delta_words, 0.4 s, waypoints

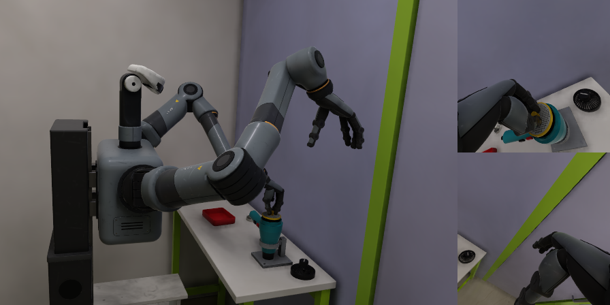R 280 193 1052, 0 100 0, 95 0 31, 96, tips 17 -13 122, 29 106 123, 6 107 125, -18 107 121. L 187 521 1403, 1 100 1, -82 1 -58, 5, tips 17 -36 123, 24 -58 125, 6 -58 124, -13 -40 62. Base. Camera 717, 1 22 98, 100 -6 0

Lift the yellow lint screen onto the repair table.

R right 0t500500500 L left 1 up 21 near 1 close 5t501490497i500505498m500505498r500500496 B500500500
